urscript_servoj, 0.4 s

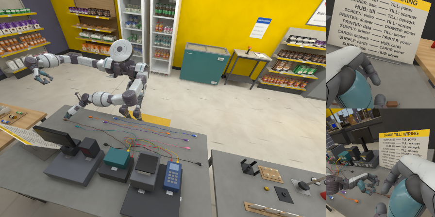R joints 114 97 -66 91 145 -77 -3, 564 -558 307, -21 73 -65, 96 27 0, 10, tips 24 36 133, 26 80 135, 9 54 92. L joints 126 9 -103 101 31 -55 141, 730 -338 81, 10 -71 -70, -99 -13 0, 10, tips 24 -37 133, 26 -80 135, 8 -54 93. Torso joints 292. Base. Camera 1386 664 1013, -74 -10 -67, -21 97 9
servoj([1.9960, 1.6879, -1.1556, 1.5913, 2.5296, -1.3472, -0.0581]) # right
rq_move(233) # right
set_thumb([0.024, 0.036, 0.133]) # right
set_index([0.026, 0.080, 0.135]) # right
set_middle([0.009, 0.054, 0.092]) # right
servoj([2.2050, 0.1543, -1.7931, 1.7655, 0.5408, -0.9667, 2.4658]) # left
rq_move(233) # left
set_thumb([0.024, -0.037, 0.133]) # left
set_index([0.026, -0.080, 0.135]) # left
set_middle([0.008, -0.054, 0.093]) # left
set_torso([0.292])
set_base([0.000, 0.000, 0.0000])

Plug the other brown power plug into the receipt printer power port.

servoj([1.9978, 1.6885, -1.1532, 1.5916, 2.5301, -1.3488, -0.0556]) # right
set_index([0.026, 0.081, 0.135]) # right
servoj([2.1575, 0.1390, -1.8177, 1.7378, 0.4687, -0.9516, 2.4973]) # left
set_torso([0.291])
set_base([0.000, 0.000, -0.0002])
